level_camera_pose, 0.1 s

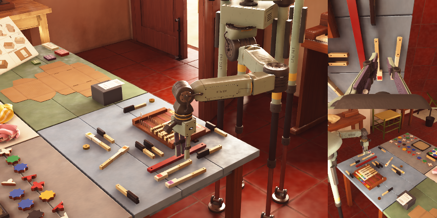R 44 921 1474, 0 100 1, 60 1 -80, 24. Base. Camera 999, -1 45 89, 100 3 0
R511730618500600501560501420024 B500500500

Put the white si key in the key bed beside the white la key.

R513733607500600500559500420024
